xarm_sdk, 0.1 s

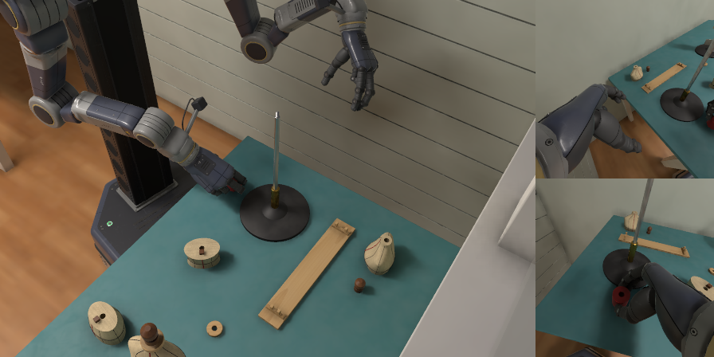R 395 -4 38, -5 46 -89, 99 11 0, 29, tips 15 23 124, 24 67 126, 6 67 125, -10 40 59, -21 40 53. L 470 265 201, -3 -42 -91, -100 9 0, 92, tips 15 7 124, 23 -100 125, 7 -100 125, -10 -40 66, -21 -39 60. Base. Camera 1035 -482 989, -47 44 -77, 67 74 1
right.set_servo_cartesian([395.3, -3.8, 38.1, 179.7, -27.6, 96.3])
right.set_gripper_position(259)
right.move_thumb(14.6, 22.7, 124.1)
right.move_index(24.3, 67.1, 125.7)
right.move_middle(6.2, 66.9, 124.8)
right.move_ring(-9.6, 40.0, 58.6)
right.move_little(-21.1, 39.6, 53.4)
left.set_servo_cartesian([469.8, 265.4, 200.6, -179.8, -25.1, -95.1])
left.set_gripper_position(812)
left.move_thumb(14.7, 6.7, 124.0)
left.move_index(23.4, -100.0, 125.1)
left.move_middle(6.6, -100.1, 125.4)
left.move_ring(-9.9, -40.5, 66.1)
left.move_little(-21.5, -38.7, 59.9)
base.move(0.0, 0.0, 0.0)

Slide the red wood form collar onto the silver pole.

right.set_servo_cartesian([399.2, -7.2, 76.6, 179.7, -27.5, 96.4])
right.set_gripper_position(126)
right.move_thumb(16.9, 37.7, 121.1)
right.move_index(22.9, 58.3, 123.6)
right.move_middle(6.2, 60.9, 123.8)
right.move_ring(-9.7, 40.9, 57.2)
right.move_little(-21.1, 40.5, 52.1)
left.set_servo_cartesian([469.8, 265.6, 200.6, -179.8, -25.0, -95.1])
left.set_gripper_position(813)
left.move_thumb(15.4, 7.4, 123.9)
left.move_index(23.4, -100.2, 125.1)
left.move_middle(6.7, -100.9, 125.3)
left.move_ring(-9.9, -40.5, 66.0)
left.move_little(-21.3, -38.7, 60.0)
base.move(0.0, -0.2, 0.0)
